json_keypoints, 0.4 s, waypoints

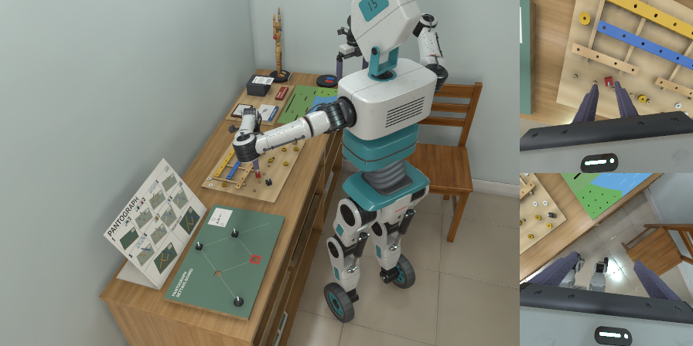R 417 -143 331, 0 0 -100, 0 -100 0, 128. L 372 403 97, 0 0 -100, 93 -36 0, 36. Base. Camera -998 996 1344, 69 -31 -66, -47 -88 -8
{"right": {"points": [416.9, -143.1, 451.4, 416.9, -69.2, 331.4, 416.9, -217.2, 331.4]}, "left": {"points": [371.6, 402.9, 216.7, 397.9, 393.0, 96.8, 345.7, 413.2, 96.7]}, "base": [0.0, 0.0, 0.000]}

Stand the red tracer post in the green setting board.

{"left": {"points": [376.5, 396.1, 206.9, 402.7, 386.5, 86.8, 350.4, 406.4, 86.9]}}
